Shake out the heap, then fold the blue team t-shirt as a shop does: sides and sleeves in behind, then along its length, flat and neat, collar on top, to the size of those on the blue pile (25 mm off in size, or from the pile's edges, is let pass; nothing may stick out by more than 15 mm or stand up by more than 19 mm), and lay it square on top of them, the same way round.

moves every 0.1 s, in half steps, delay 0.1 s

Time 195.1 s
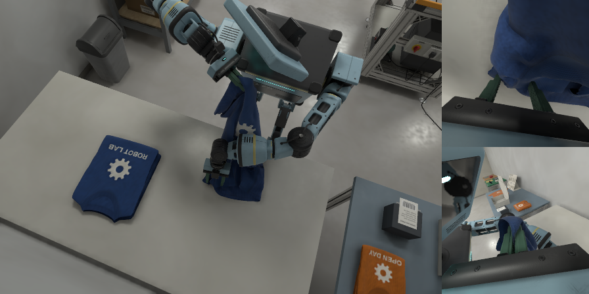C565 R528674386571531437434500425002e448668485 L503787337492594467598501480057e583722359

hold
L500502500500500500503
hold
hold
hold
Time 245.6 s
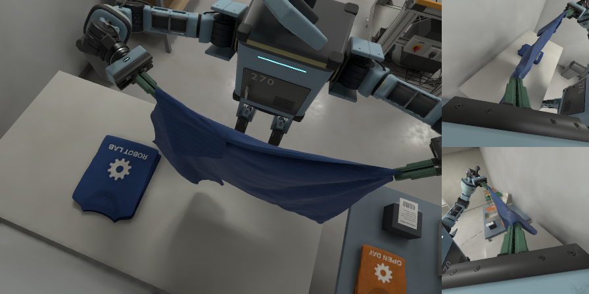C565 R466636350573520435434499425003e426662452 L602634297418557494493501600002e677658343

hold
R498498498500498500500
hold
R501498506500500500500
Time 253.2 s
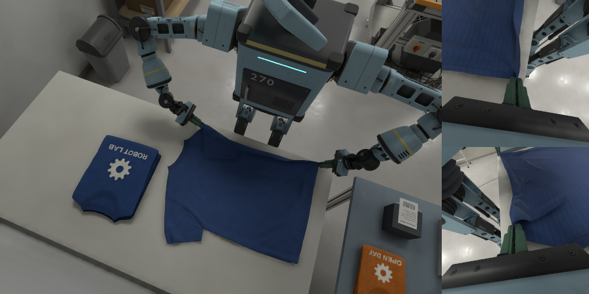C565 R488782409577554466460500408003e429692473 L628784360446582520535500594002e702680372

hold
hold
L500498500500502500500
R500500500
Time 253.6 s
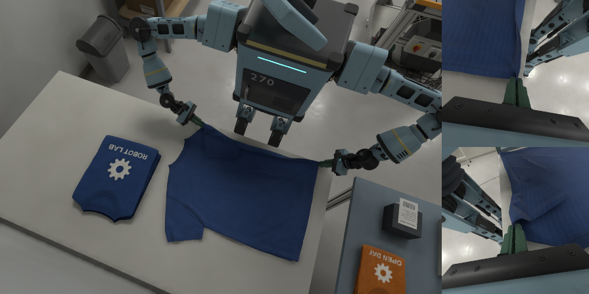C565 R489783410577554467460500408003e429693473 L628785361446582521536500593002e702681372

hold
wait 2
R502500500500500500509
hold
hold
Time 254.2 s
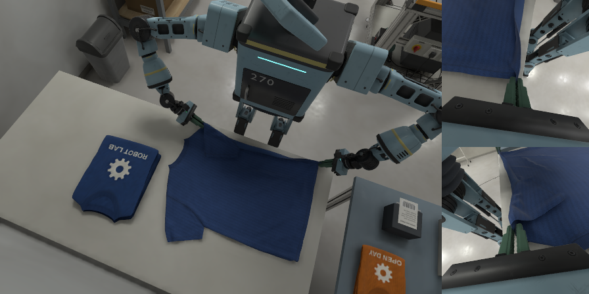C565 R489783410577554467460500408012e429693473 L628785361446582521536500593002e702681372

hold
R498500500500500500512
hold
hold
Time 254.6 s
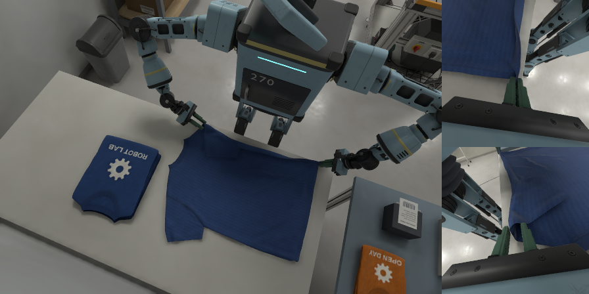C565 R489783410577554467460500408024e429693473 L628785361446582521536500593002e702681372

hold
R489492505500500500505
R470478514
R455468521500500500504
R451466520
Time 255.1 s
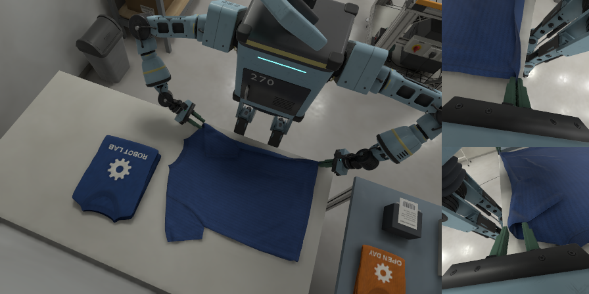C565 R486781411577554467460500408029e429690474 L628785361446582521536500593002e702681372

R460460501
R472448466499502496500
R483440441
R484436434499502496500
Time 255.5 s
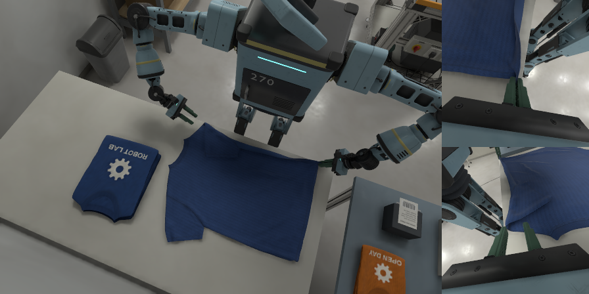C565 R477771410578553466460500408033e429683478 L628784361446582521536500593002e702681372

R484436434499504494503
R484438436497504494500
R484438436497504496500
R486438436497502496500
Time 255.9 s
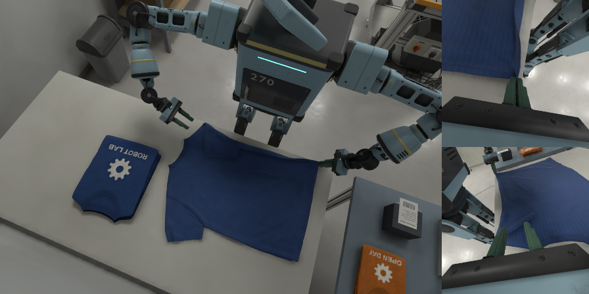C565 R474757396579550464458500409036e429682477 L628785361446582521536500593002e702681372

R486438436497502494503
R484438436499504494500
R488452450
R495476475
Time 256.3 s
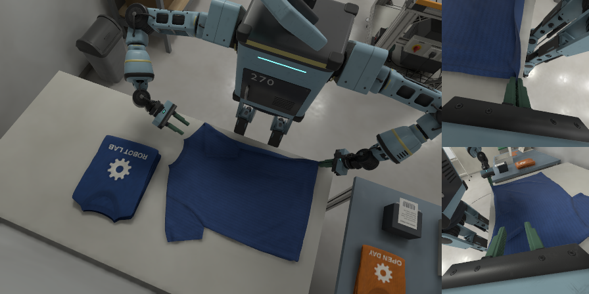C565 R470744382580546461456501410039e428684473 L628785361446582521536500593002e702681372

R499494494498500500500
hold
hold
R508514497507510505500
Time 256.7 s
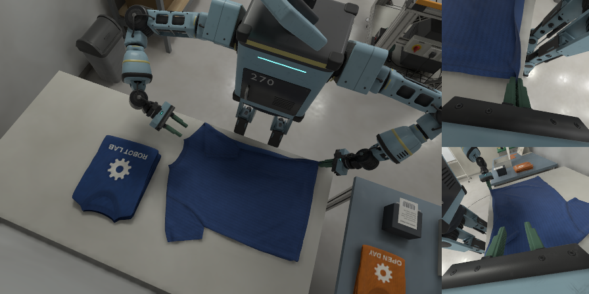C565 R470740379580546461456500410039e427684471 L628785361446582521536500593002e702681372

R517526494517518510500
R521530494521520513500
R521528494520522515500
R519530494518522514500
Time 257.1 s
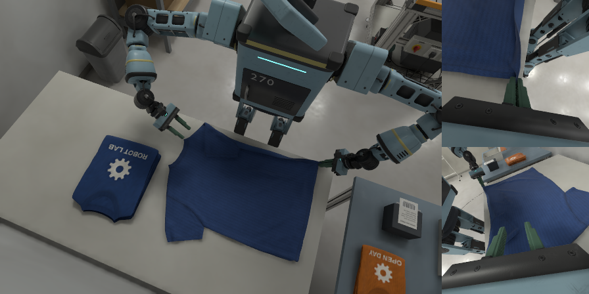C565 R472745378573554458447506416039e427684472 L628785361446582521536500593002e702681372

R519528494519522512500
R519528496521522513500
R519528496521522513500
R519528494519522512500
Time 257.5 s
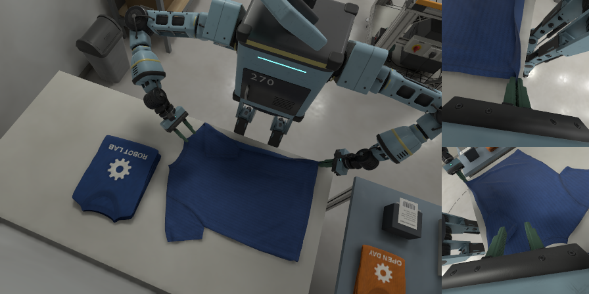C565 R477751377560567456433512427039e427685471 L628784361446582521536500593002e702681372

R519528496518522514500
R519530496520520515500
R517530496521522513500
R517528496521522513500
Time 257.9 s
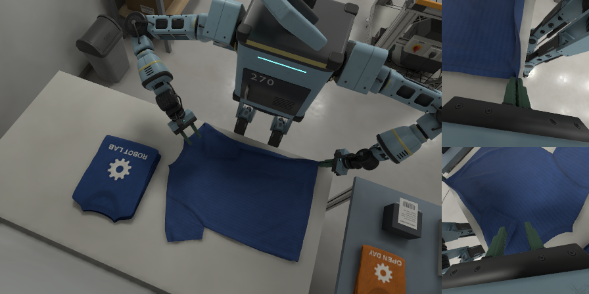C565 R481757376546578458421514440039e427688466 L628784361446582521536500593002e702681372

R519528496520522515497
R519528496520522515500
R518528498521522513500
R516526498519522512500
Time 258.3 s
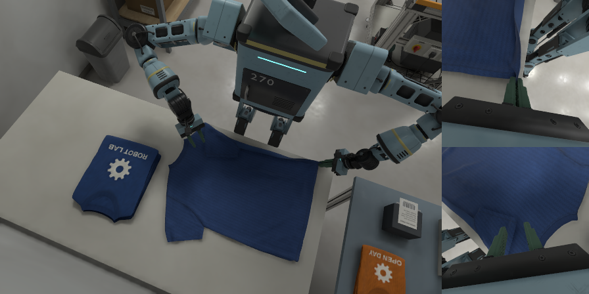C565 R485764375531588464411514456036e427695457 L628784361446582521536500593002e702681372

R516526498518522514500
R518526498518522514500
R518526498520522515500e515530439
R518526500520522515500
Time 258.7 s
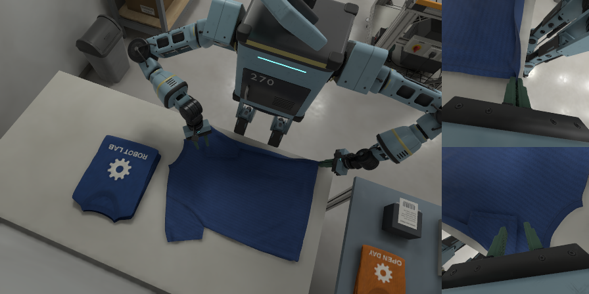C565 R489769375517595473404510473036e429703447 L628784361446582521536500593002e702681372

R518526498519520512500
R520528500521520513500
R518524500519520512500
R510514499511512507500
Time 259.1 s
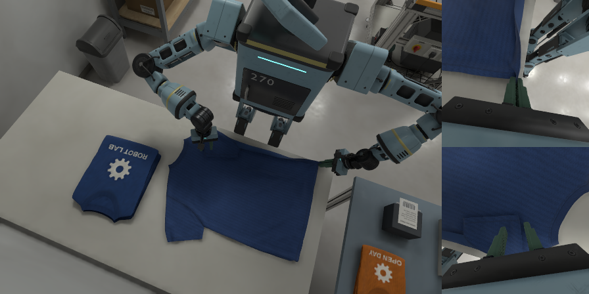C565 R493775375505599487401503489036e434709434 L628785361446582521536500593002e702681372

R504504500504504502500
hold
hold
R502518498500500500500
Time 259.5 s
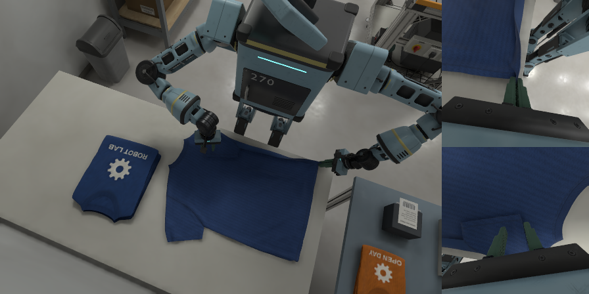C565 R494777375501600491400500495036e436712430 L628784361446582521536500593002e702681372

R504534499
R504542499
R502540498
R504534499
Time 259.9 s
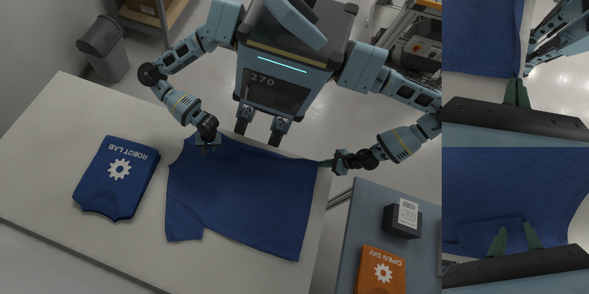C565 R495783375501600491400500495036e438714430 L628785361446582521536500593002e702681372

R502524500
R500514500
R500504500500500500497
hold
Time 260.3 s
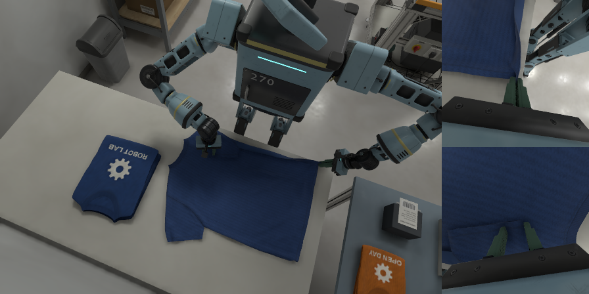C565 R495788374501600491400500495036e439717430 L628784361446582521536500593002e702681372

hold
hold
hold
R502504500500500500495
R504504500500500500490
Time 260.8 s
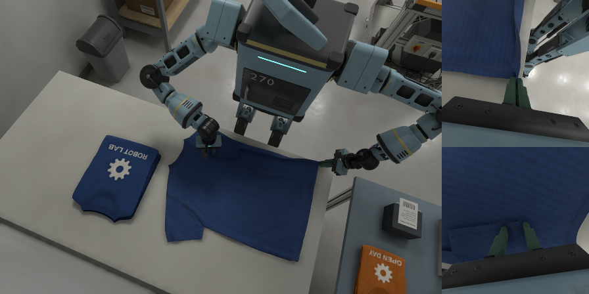C565 R495788374501600491400501495028e439717430 L628785361446582521536500593002e702681372

R504504500
R504504500500500500492
R506504501
R506504501500500502495
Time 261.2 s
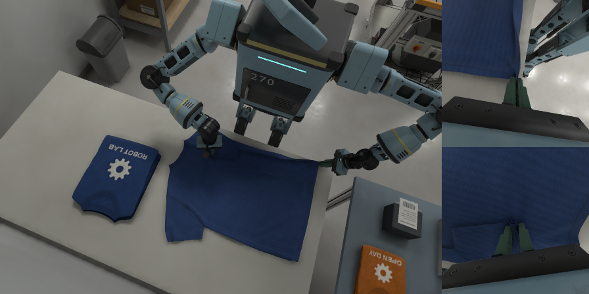C565 R496788374501600491400501495015e440717429 L628785361446582521536500593002e702681372

R508504503
R506504503500500500496
R506504503
R506504501
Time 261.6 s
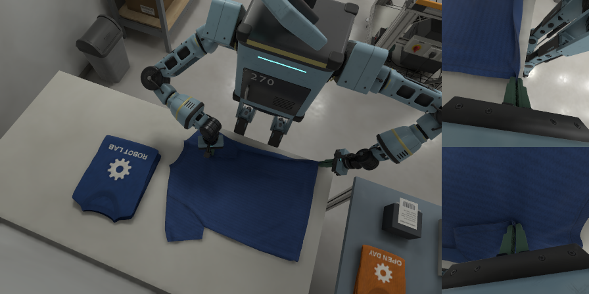C565 R498788374501600491400500495005e440718429 L628785361446582521536500593002e702681372

R506504501
R506504503
hold
hold
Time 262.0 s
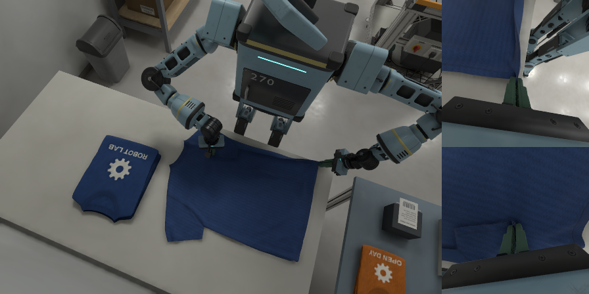C565 R499788374501600491400500495005e441718428 L628785361446582521536500593002e702681372

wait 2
R500488500
R496470498
R495462495500500500495
R495460495
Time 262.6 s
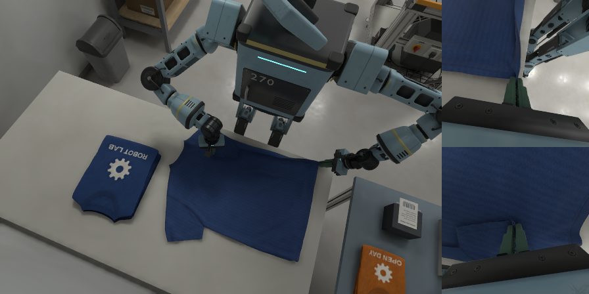C565 R498785374501600491400500495004e440717428 L628785361446582521536500593002e702681372

R493462495e489478493
R495464495
R496478498
hold
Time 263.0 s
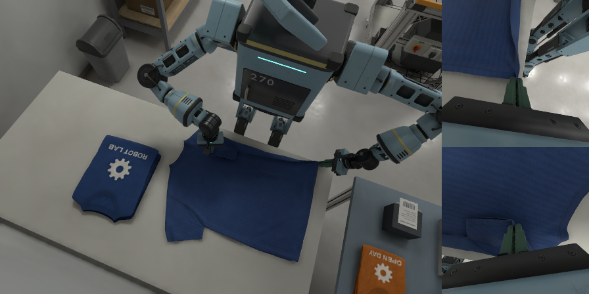C565 R497777373501600491400500495003e438713427 L628785361446582521536500593002e702681372

hold
hold
hold
R500500500
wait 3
R499494492 L497486490499500496500
R496486483 L493472479497500494500
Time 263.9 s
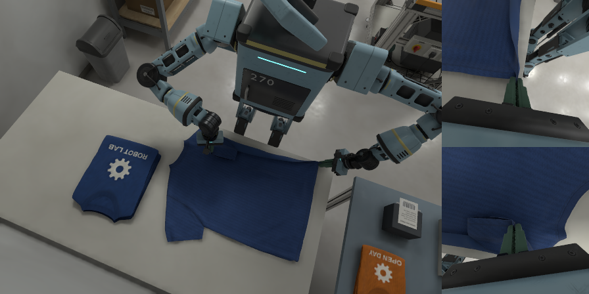C565 R497776373501600491400500495003e438712427 L628784361446582521536500593002e702681372

R496484479500498500500 L491466475497500492500
R496486481 L491466477499502494500
R496486481 L493466477499502494500
R496486481500498500500 L493468475499500492500
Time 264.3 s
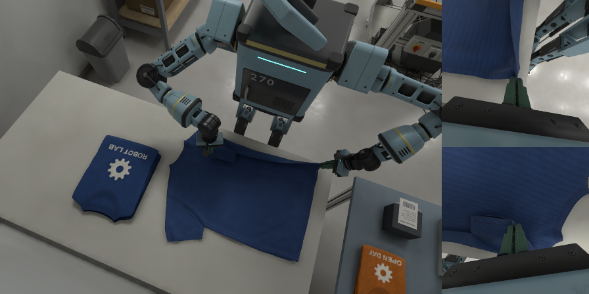C565 R496773369501600491400500494003e438711425 L627778356451585519536500593002e702678373

R495488475 L488474466503500490500
R492490469 L485482458507502489500
R490492465500498500500 L484486452512502487500
R492494465 L484486452512500487500
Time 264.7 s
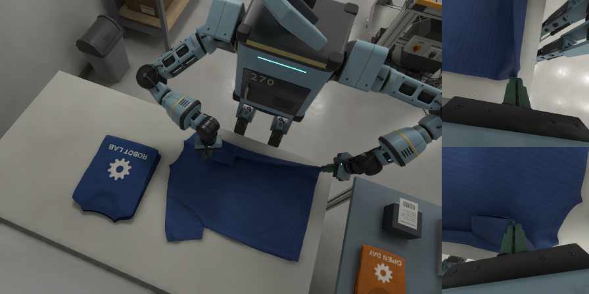C565 R495770364501600491400500493003e439710422 L624772349457588521537495593002e701679371

R492494467 L484484452512500487500
R492494467500498500500 L484486454512502487500
R492504467 L483500456512502487500
R494516469 L485518458512502487500
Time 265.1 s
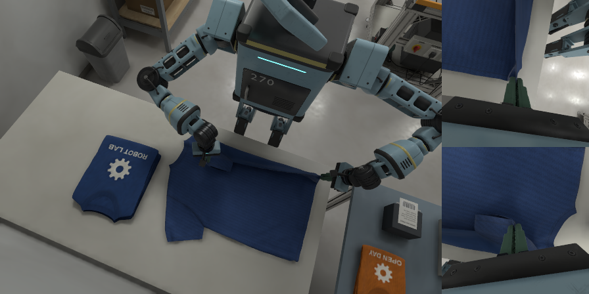C565 R493769357501600491400501492003e440709418 L621769338466589529536484592002e696686362

R494524469500498500500 L487524460512502487500
R494524469 L487524460510502487500
R493524471 L485524460510502487500
R493524471498498502500 L487524462512502487500
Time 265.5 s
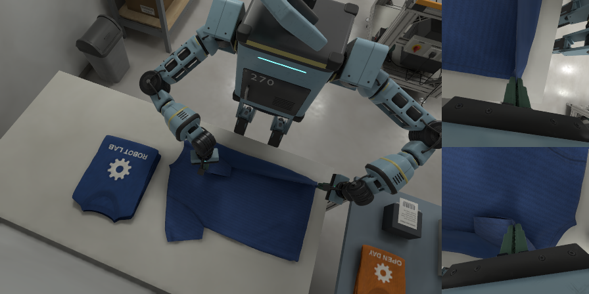C565 R492773350501600492400501491003e443711414 L618773329474589537535472590002e687694353

R493528471 L488530466513502490500e449526459
R495534473 L490536471515500492500
R495538473 L491538473517500492500
R497534475 L493536477517500494500
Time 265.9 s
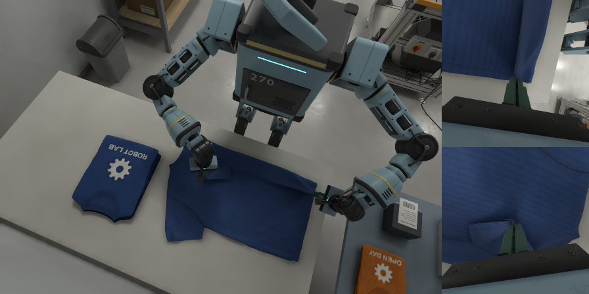C565 R490779344501600491400500490003e446713411 L615779322482586547533461586002e676701344

R496522485500500500500 L496522485511500495500
hold
L500500500
hold
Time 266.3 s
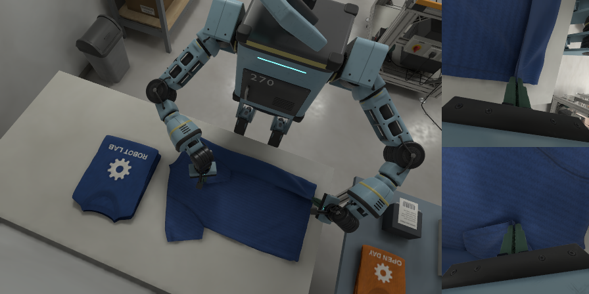C565 R490784340501600491400500490003e449715409 L614784318484583554532453582002e669705341

hold
hold
R500500500
R500502500 L500500500
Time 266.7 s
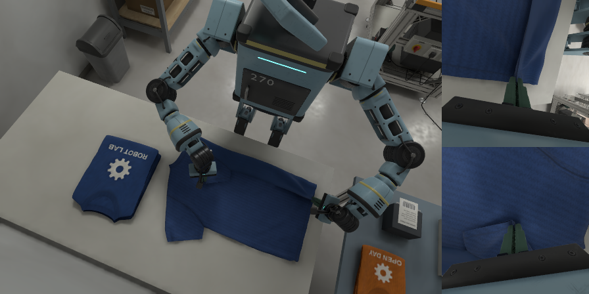C565 R490784340501600491400500490003e449715409 L614784318484583554532453582002e669705341

R500512500 L500506498504500499500
R500522500500500500510 L500512498506500499510
R496516500500500500509 L500510498504500499506
R492504497500500500517 L500502498502500498506
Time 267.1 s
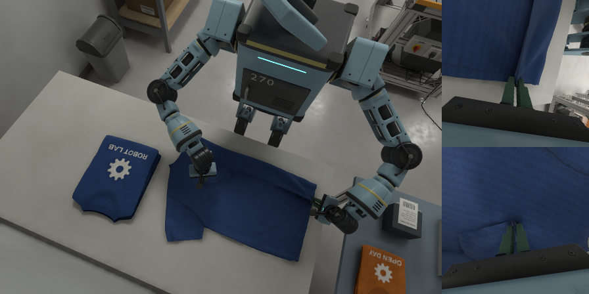C565 R490787341501600491400500490012e449716409 L614786318485582556531450581012e667706340

R488498497 L500498500
R488500499500500500517 L500498502500500500510
R488500499 L500498500
R490494499 L502492496500500500504
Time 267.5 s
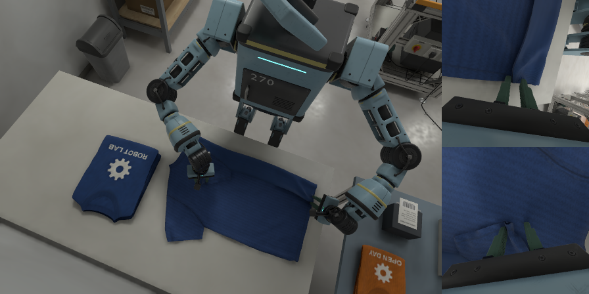C565 R487787340501600491400500490036e449716409 L614785318485581556531450581019e666706340

R494474499 L504476484
R498452500 L507458473500500500504
R500444500 L508450467
R500448500500500500503e488472497 L508456471
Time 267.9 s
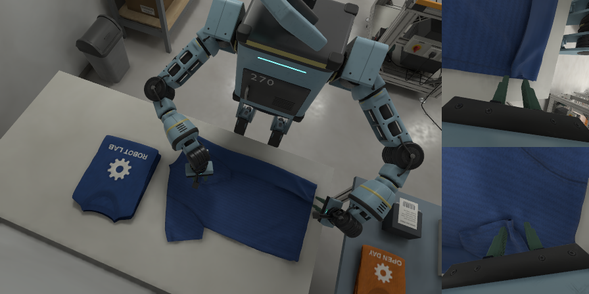C565 R486780340501600491400500490036e447713410 L615779314485581556531450581027e667704339

R500470502 L504474482
R500490500
hold
hold
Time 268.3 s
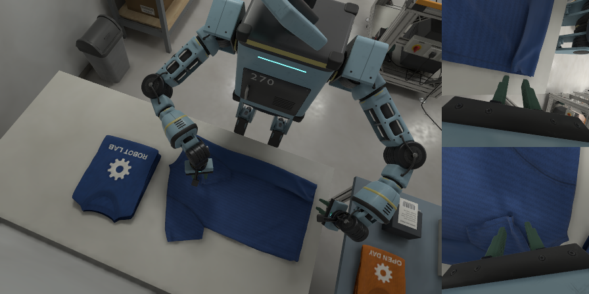C565 R486775340501600491400500490039e445710410 L616775311485581556531450581027e666702338

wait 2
R500498500 L500498500
L500498498
R500498498e493506495 L498498498e506502497
R500498498e489512493 L498498500e513506494
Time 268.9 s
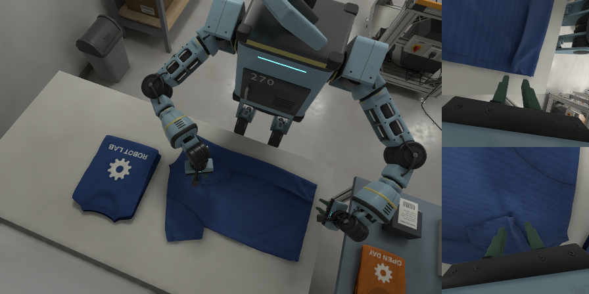C565 R486774340501600491400500490039e445709409 L616774311485581556531450581027e666702338

Re485520492 Le519510494
Re483518492 L500492496498500502500e521510494
R500496500e481524492 Le521516494
R500496500e481528490 Le521520494
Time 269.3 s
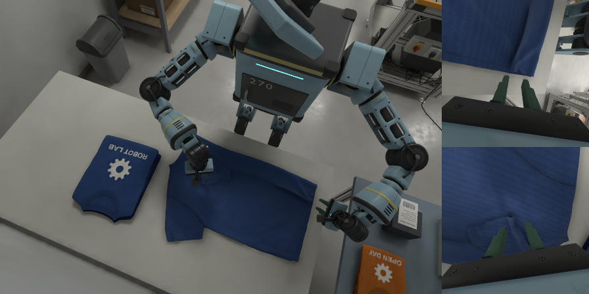C565 R486775340501600491400500490039e442713408 L616774311485581556531450581027e669704337

Re481532488 Le519524494
Re481536488 Le519526494
Re484536486 Le517528494
Re486536486 Le515530496
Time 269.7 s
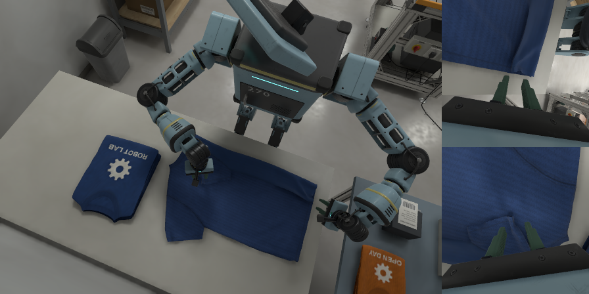C565 R487774340501600491400500490039e439720405 L616774311485582556531450581027e674709335

R500498500e488534486 Le513530496
Re490534487 Le511530495
Re490532487 Le508530497
R500500498e492532487 Le508530497
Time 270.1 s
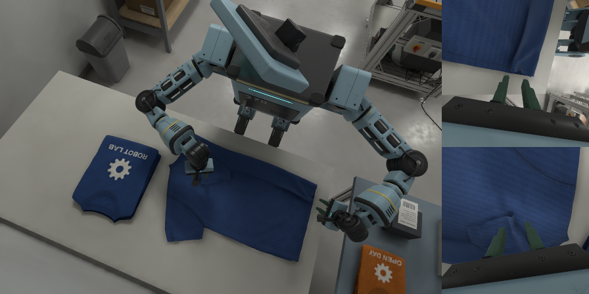C565 R486774340501600491400500490039e436728403 L616774311485582556531450581027e677715335

Re494532485 L500500500e506530497
R500502500e494532485 Le504532497
Re494530485 L500500500e504532497
Re496526487 Le504528497
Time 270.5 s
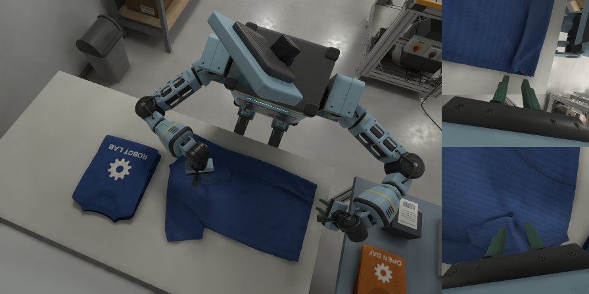C565 R486775340501600491401500490039e434735400 L616774311485582556531450581027e678722334

Re497520490 L500500500e502520498
Le500514498
R500504500e500510496 L500504500e500512498
Re500508496 Le498510498
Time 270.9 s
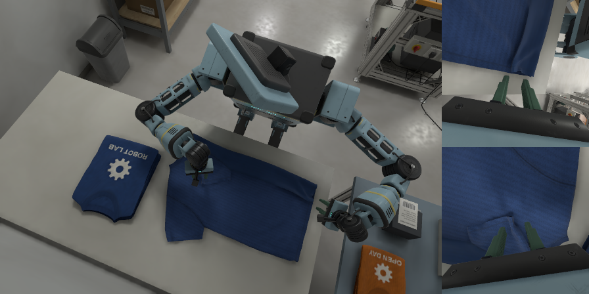C565 R486774340501600491401500490039e433739397 L616774311485582556531450581027e679727334

hold
hold
hold
R500502500
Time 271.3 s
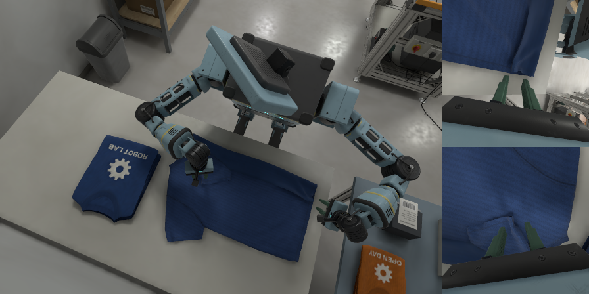C565 R486775340501600491401500490039e433740397 L616774311485582556531450581027e679728334

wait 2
B502503500
B507510500
B513518500
B519525500
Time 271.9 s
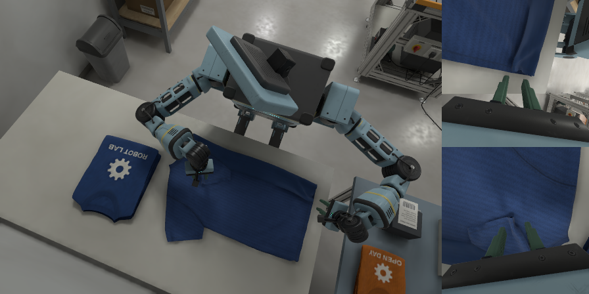C565 R487775339501600491401500490039e434740396 L617774310485582556531450581027e680728332

B522529500
B521529500
B518525500
B514519500
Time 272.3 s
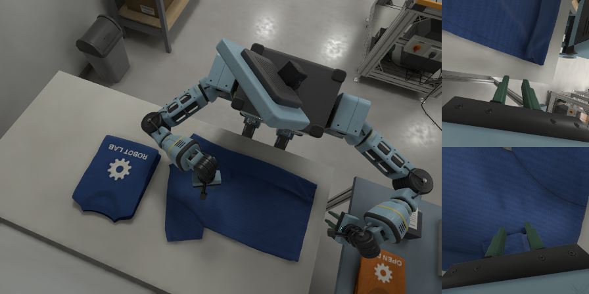C565 R495775326501600491401500490039e442740383 L625775297485581556531450581027e688728320

B508511500
hold
hold
hold
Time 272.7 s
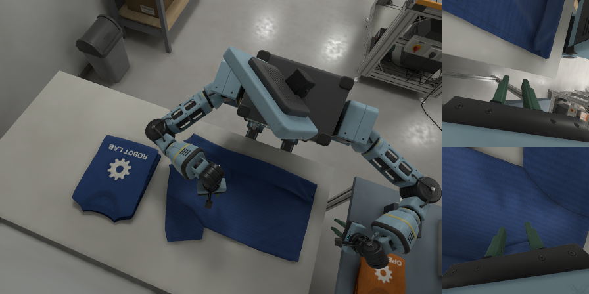C565 R499775320501600491401500490039e446740377 L628775291485581556531450581027e692728314

hold
hold
hold
hold
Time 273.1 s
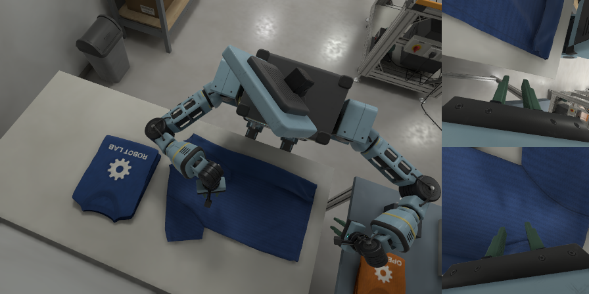C565 R499775320501600491401500490039e445740378 L628775291485581556531450581027e691728314

R488494486498486498500 L487494488494500501500
R475490473498472498500 L473490475490500503503
R470488466496468498500 L467488470488500503500
R472486466496468498500 L467490470488502503500
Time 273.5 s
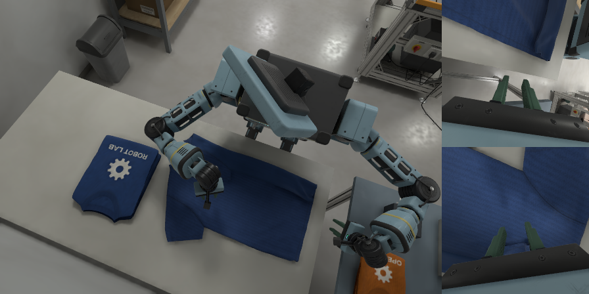C565 R496774318503600491402501480039e445739378 L625773289484584553532454583030e690728313

R472486468497468496500 L467488470488502503500
R472488468497466496500 L467488470488500503500
R472488468496466498500 L469488470488500503500
R472486468496468498500 L469488470488500503503
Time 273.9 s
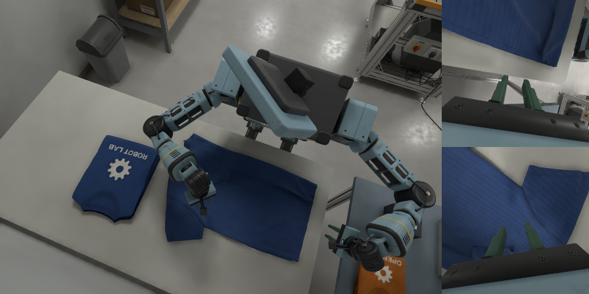C565 R490771311508599489410503457039e444737378 L618771282483588545533462586030e685729308

R472486468496468498500 L467488470488500503500
R472488468496468498500 L467488470488500503500
R472488468496468498500 L467488470488500503500
R472488468498466498500 L467488470487502504500
